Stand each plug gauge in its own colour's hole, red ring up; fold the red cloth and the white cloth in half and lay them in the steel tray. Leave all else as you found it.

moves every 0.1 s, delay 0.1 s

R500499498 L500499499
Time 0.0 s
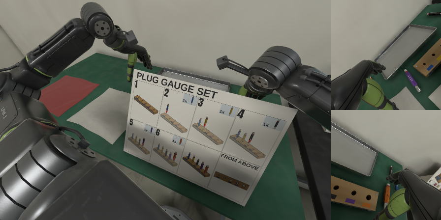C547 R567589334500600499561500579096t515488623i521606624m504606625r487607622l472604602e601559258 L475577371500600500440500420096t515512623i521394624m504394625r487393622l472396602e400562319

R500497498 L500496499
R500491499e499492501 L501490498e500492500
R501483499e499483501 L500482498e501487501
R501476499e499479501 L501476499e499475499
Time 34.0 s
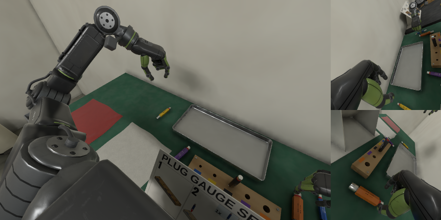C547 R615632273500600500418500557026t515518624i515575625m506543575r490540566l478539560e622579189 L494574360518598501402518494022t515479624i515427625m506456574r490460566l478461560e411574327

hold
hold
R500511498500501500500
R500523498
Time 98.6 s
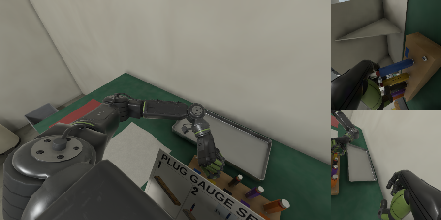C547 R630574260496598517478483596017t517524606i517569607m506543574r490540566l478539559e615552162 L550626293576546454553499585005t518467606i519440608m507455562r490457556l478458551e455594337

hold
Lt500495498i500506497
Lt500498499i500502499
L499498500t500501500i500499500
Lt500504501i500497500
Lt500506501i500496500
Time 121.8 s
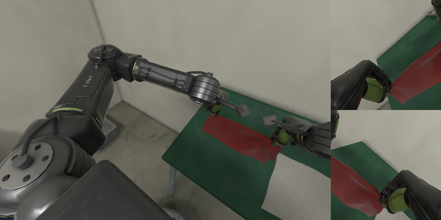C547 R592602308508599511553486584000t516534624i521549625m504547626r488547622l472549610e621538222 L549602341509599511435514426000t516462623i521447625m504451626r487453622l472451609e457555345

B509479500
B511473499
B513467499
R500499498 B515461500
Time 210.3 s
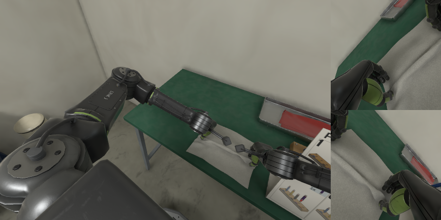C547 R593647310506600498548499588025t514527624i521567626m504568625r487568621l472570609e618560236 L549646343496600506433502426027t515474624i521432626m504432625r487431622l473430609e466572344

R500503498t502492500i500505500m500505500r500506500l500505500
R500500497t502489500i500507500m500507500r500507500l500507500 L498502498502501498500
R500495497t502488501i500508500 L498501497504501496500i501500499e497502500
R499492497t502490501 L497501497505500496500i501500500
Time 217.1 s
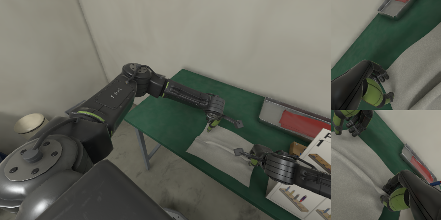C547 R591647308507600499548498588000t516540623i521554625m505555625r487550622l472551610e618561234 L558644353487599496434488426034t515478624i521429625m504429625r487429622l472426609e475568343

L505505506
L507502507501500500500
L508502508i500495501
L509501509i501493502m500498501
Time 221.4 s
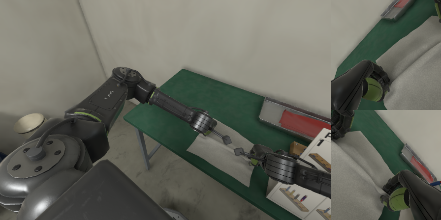C547 R592647308507600499548498588000t516540624i521554625m505555625r488549622l472551610e618560235 L550646344497600506433502426000t516452618i521440623m504444623r487440622l472438609e466571344

Lt500498500m500502500r500502500l500502500
Li500505499m500502500r500503500l500502500
L498499499t500499500i500504499m500501500r500502500e503496500
L499494499498500502500t500508502i500498500m500494501r500495501l500495501
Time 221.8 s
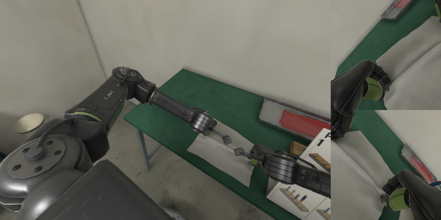C547 R592647308507600499548498588000t516540624i521554625m505555625r488549622l472551610e618560235 L550646344497600506433502426000t516452619i521441624m504446623r487443622l472441609e466571344

L501489500497500503500t499522505i500488502m500486502r500487500l500487501
L502489501t499530505i500482502m500482502r500484500l499482500
L501494501499500501500t499524503i500485501m500484501l501490500
L501497501499500501500m500490500r500490500l501491499
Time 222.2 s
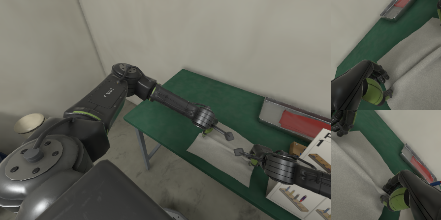C547 R592647308507600499548498588000t516540624i521554625m505555625r488549622l472551610e618560235 L550643344494600503433498426032t515476624i521427626m504430625r487430622l471426610e466568344

Lm500495500
L501498500
L501498500500500501500m500499500
L501498501499500501500
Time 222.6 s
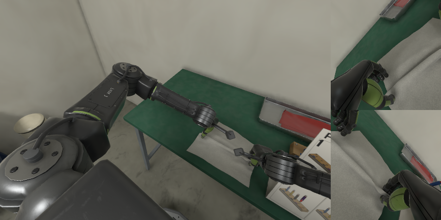C547 R592647308507600499548498588000t516540624i521554625m505555625r488549622l472551610e618560235 L551643345493600502433497426046t515484625i521423625m504423625r487422622l472420609e467568344

hold
L500499500
L500501500
L500505500499500501500
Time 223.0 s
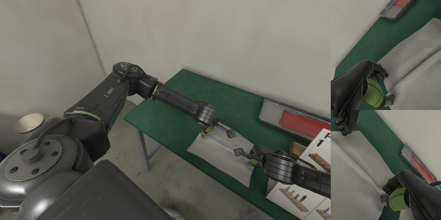C547 R592647308507600499548498588000t516540624i521554625m505555625r488549622l472551610e618560235 L551643345492600501433495426046t515484625i521423625m504423625r487422622l472420609e468568344

L500508499
L499507497500500500500
L497505495
L494503493
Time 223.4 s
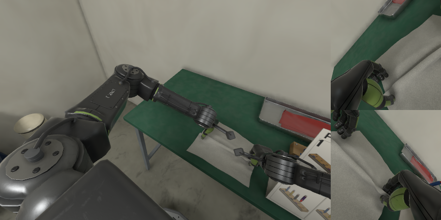C547 R592647308507600499548498588000t516540624i521554625m505555625r488549622l472551610e618560235 L551645345491600501433495426047t515484625i521422625m504423625r487422622l472420609e468569344

L492503491
L492503490i501504500
L492503490i501507500
L493503492t500495500i500503500m500501500r500503500l500503500
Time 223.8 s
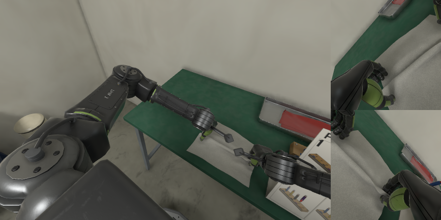C547 R592647308507600499548498588000t516540624i521554625m505555625r488549622l472551610e618560235 L549646342492600501433496426049t515484625i521417625m504423625r487422622l472420609e467570344

L494503493t501490499i500505500m500503500
Lt501486497i500508499m500504499
Lt500504500i500509500m500499500r500498500l500498500
Li500509500l500497500
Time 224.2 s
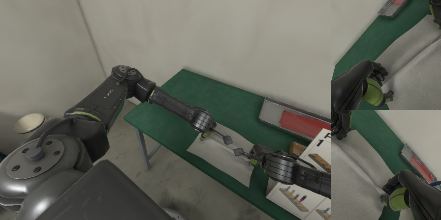C547 R592647308507600499548498588000t516540624i521554625m505555625r488549622l472551610e618560235 L548646341492600502433496426037t516473623i521417625m504426625r487425622l472423609e466570344

Li500510500
Li500510500
Li500511499
Li500511499
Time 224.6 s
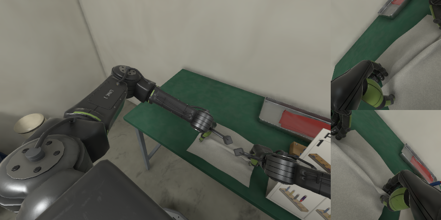C547 R592647308507600499548498588000t516540624i521554625m505555625r488549622l472551610e618560235 L548646341492600502433496426047t515483624i521419626m504423625r487423622l472420609e466570344

Li500510499
hold
Li500508500
hold
Lt500498500i500506500m500502500r500503500l500501500
L499498499t500495500i500501500m500505500r500506500l500504500
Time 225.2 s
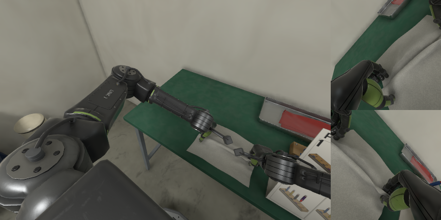C547 R592647308507600499548498588000t516540624i521554625m505555625r488549622l472551610e618560235 L548646341492600501433496426045t515483624i521424626m504423625r487423622l472420609e466570344

L502491503i500500499m500505500e504491501
L510489512498500502500t500495500i500498500m500505500r500505500l500504500
L517492520t500499500i500502500m501500500r500504500l500507500
L521496523498500502500t500495499i500506500m500501500r500504500
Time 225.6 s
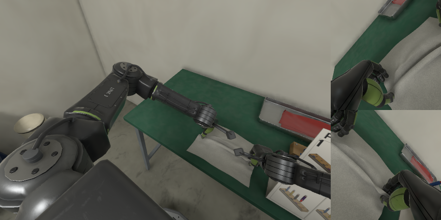C547 R592647308507600499548498588000t516540624i521554625m505555625r488549622l472551610e618560235 L551643345490599499433493426036t515478625i521424625m504429625r487429622l472425609e468567344

L522499524497500503500t500498500m500502500r500500499l500502500
L517502520t500496500i500502500m500502500r500499500
L511505513499499501500t500501500i500501500m500501500
L507507508t500501500
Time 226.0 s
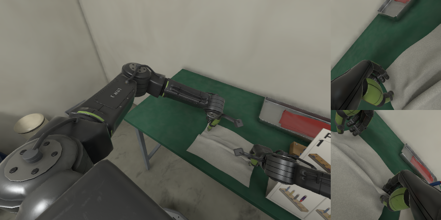C547 R591647308507600499548498588000t516540624i521554625m505555625r488549622l472551610e617560234 L558643353487599496434488426030t515475624i521430625m504430625r487431621l472429610e475567343

L505507505
L505504506e507501498
L507502508e509501497
L508502509e510501497
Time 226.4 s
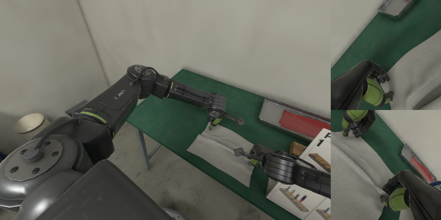C547 R592647308507600499548498588000t516540624i521554625m505555625r488549622l472551610e618560235 L562645357486599495434487426027t515476624i521435624m504432625r487430622l472429610e479569342

L509501510i501494502
R500500499 L509501510i501492502
L509501510i501490502
L505496506501500499500i501489502m500498501
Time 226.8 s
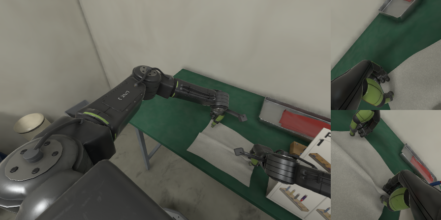C547 R592647308507600499548498588000t516540624i521554625m505555625r488549622l472551610e618560235 L566645362486599495434487426027t515476624i521437624m504432625r487430622l472429610e483569341

L500490501i501488502
L490489491504500497500i500491501
L479492479507501494500i499502500
L471496471508501493500i499505499m500501499
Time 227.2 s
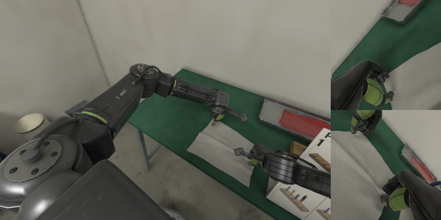C547 R591647308507600498548498588000t516540624i521554625m505555625r488549622l472551610e617560234 L564642360490599500434493426034t515476624i522424626m504430626r487430622l472429610e481567341

L470498469508501492500i500506499e469503505
L475499473507501493500e475504503
L481499480506501495500i500501500e484505501
Rm500497499 L488500487503500497500
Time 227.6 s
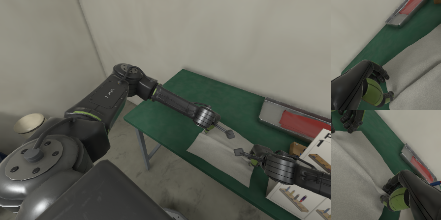C547 R592647308507600498548498588000t516540624i521554625m505555625r488549622l472551610e618560234 L554641349502599512433510427030t515476624i521430625m504431625r487430622l472429610e468568344

hold
hold
Rl500499500 Lm500500501
Rr500499500
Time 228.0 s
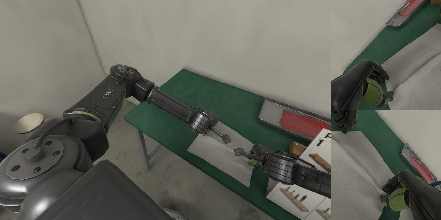C547 R592647308507600498548498588000t516540624i521554625m504554625r488549622l472551610e618560234 L552642347503599513433512427030t515476624i521430625m504431625r487430622l472429610e465570344

L500502499
L500506499
L500509500
L500508500
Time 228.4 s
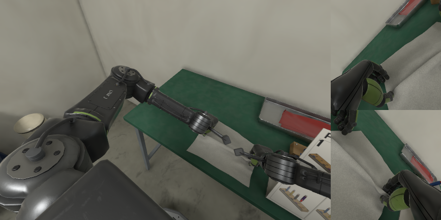C547 R592647308507600498548498588000t516540624i521554625m504554625r487549622l472550610e618560234 L552644347503599513433512427030t515476624i521430625m504431626r487430622l472429610e465571344

L500506501
L502503502
L502502504t500499500
L503502505
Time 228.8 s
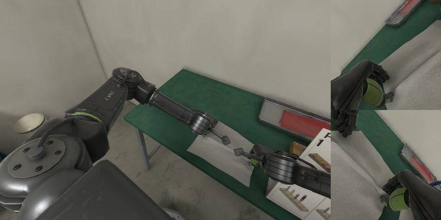C547 R592647308507600499548498588000t516540624i521554625m504554625r487549622l472550610e618560235 L553645348503599513433512427033t515478624i521430625m504431626r487430622l472429610e466572344

L503503506501500500500t500496500
L503503506t500493500
L502503505t500490499
Lt501487499
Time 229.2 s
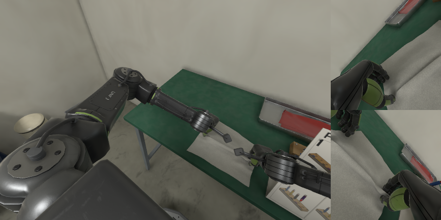C547 R592647308507600499548498588000t516540624i521554625m504554625r488549622l472550610e618560235 L554645349503599513433511427038t515484625i521430625m504431626r487430622l472429610e467572344

Lt501486498
Lt501488498
Lt501488498
hold
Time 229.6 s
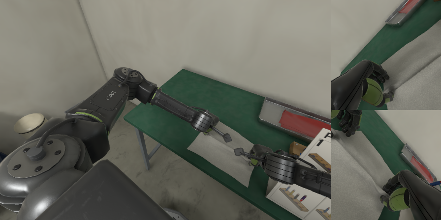C547 R592647308507600498548498588000t516540624i521554625m504554625r488549622l472550610e618560235 L555645350503599513433511427030t515475624i521430625m504431626r487430622l472429610e467572344

hold
Lt501495499
Lt501496499
L499502499500500500500t501495500i500509500m500506500r500506500l500505500
L497502497498500502500t500497501i500510500
L496503496497500503500i500506500m500506500r500506500l500506500
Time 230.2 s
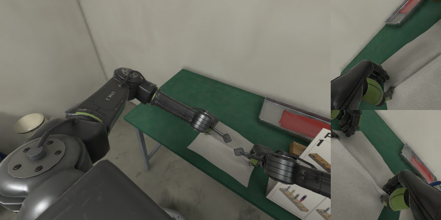C547 R592647308507600498548498588000t516540624i521554625m504554625r488549622l472550610e618560235 L554646350503599513433512427026t515472624i521431625m504431626r487431622l472429610e467572344

L497503497496499504500t500498501i500503500m500505500r500505500l500506500
L497504497496499504500t500501500m500501499r500507500l500508500
L496504496t501494498i500507498m500503498r500508500l501508500
L495504495t502486495i499511497m500505498e500500500
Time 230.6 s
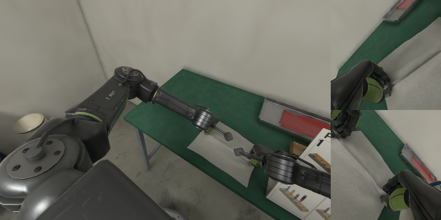C547 R592647308507600498548498588000t516540624i521554625m504554625r488549622l472550610e618560235 L553646349498600508433504426012t515465624i521439626m504439626r487440622l472438610e468571344

L495504495500501500500t502483494i499514495m500506498e500499500
L495503495t501489496i499512496
L495503495500500500500t500495498i500509497m500502500r500501499l500501500
L496502496t500498500i500508498m500501500
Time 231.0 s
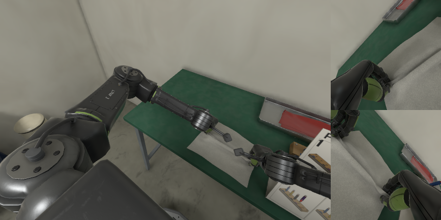C547 R591647308507600498548498588000t516540624i521554625m504554625r488549622l472550610e618560235 L552646348499600508432505426000t516456621i520442625m504443624r487445622l473443610e467570344

Lt500500501i500507498r500501500l500501500
L498502497500500501500t499502501i500506498r500501500l500502500
Lt499503502i500505499m500500501r500502500
Lt499504501
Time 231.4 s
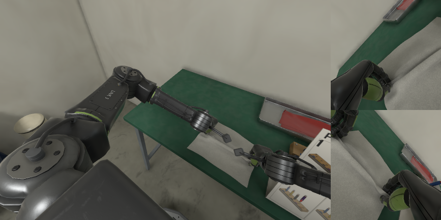C547 R592647308507600498548498588000t516540624i521554625m504554625r488549622l472550610e618560235 L552646347499600509433506426000t516457622i521442625m504443624r487447622l473445610e467571344

Lt500504501i500504500
Lr500501500l500501500
hold
hold
